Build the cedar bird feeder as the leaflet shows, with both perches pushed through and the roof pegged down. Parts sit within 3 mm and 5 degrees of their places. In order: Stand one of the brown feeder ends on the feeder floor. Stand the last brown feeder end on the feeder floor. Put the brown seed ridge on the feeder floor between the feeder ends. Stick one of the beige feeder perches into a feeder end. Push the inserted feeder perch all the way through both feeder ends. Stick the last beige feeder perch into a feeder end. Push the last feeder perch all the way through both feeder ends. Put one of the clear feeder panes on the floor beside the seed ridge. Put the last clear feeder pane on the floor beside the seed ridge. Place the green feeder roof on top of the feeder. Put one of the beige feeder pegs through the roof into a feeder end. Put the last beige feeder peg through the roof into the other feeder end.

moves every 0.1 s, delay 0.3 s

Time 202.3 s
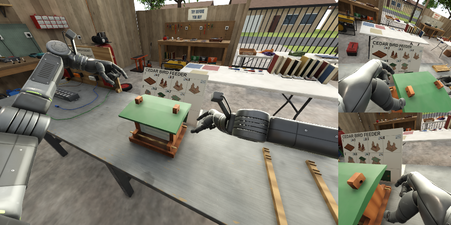C537 R529580345437573527544505590047t515505623i515589624m506544575r490540566l479539560e619547274 L443545384571560464459494409047t515496623i515411624m507457574r490460566l479461560e402548309 E510531

B495465447
B494459437
B493454430
B492450424
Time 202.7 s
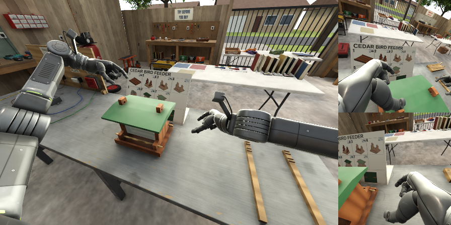C537 R530580344437573527544505589047t515505623i515589624m506544575r490540566l479539560e617547275 L444545384571560464459494409047t515496623i515411624m507457574r490460566l479461560e400548307 E510531

R501499498500500500500 B491448421
B491447419
B491446417
B492449421
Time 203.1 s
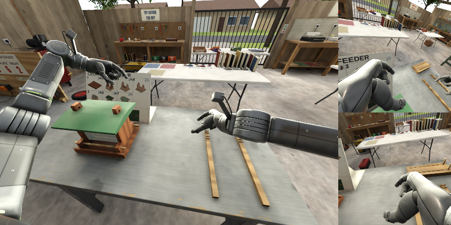C537 R529580344437573527544505590047t515505623i515589624m506544575r490540566l479539560e615547277 L443545383571561464459494409047t515496623i515411624m507457574r490460566l479461560e397548306 E510531

B492450424
B493455431
B493459437
B495466447
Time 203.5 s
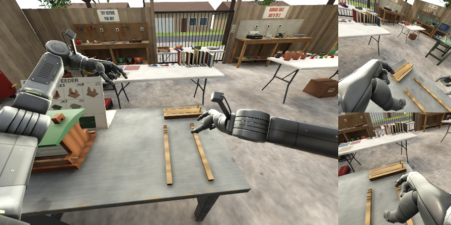C537 R529580344437573527544505590047t515505623i515589624m506544575r490540566l479539560e614547277 L443545383571561464459494409047t515496623i515411624m507457574r490460566l479461560e397548307 E510531

B496472458
B498480469
B499488482
hold
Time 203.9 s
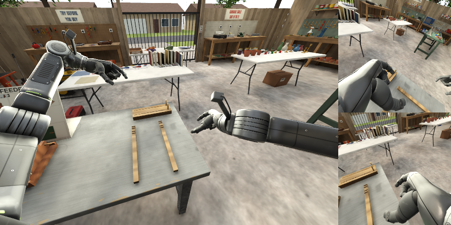C537 R529580344437573527544505590047t515505623i515589624m506544575r490540566l479539560e616547276 L443544384571561464459494409047t515496623i515411624m507457574r490460566l479461560e398548308 E510531

hold
hold
hold
hold
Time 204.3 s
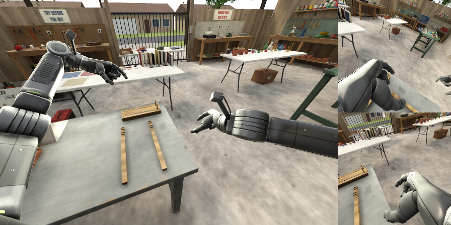C537 R528580345437573527544505590047t515505623i515589624m506544575r490540566l479539560e618547274 L443545384571561464459494409047t515496623i515411624m507457574r490460566l479461560e402548309 E510531

hold
hold
hold
L506504503504501505500i500501499
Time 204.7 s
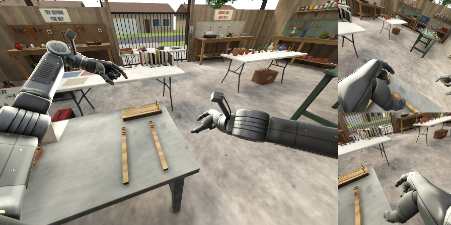C537 R529580344437573527544505589047t515505623i515589624m506544575r490540566l479539560e619547274 L443545384571561464459494409047t515496623i515411624m507457574r490460566l479461560e402548309 E510531

L512509507508503510500t500496495i500507490
L520515512513505515500t501490487i501512484
L524520516516506519500t501489484i501511486
L527524518518507522500t501489487i501509492
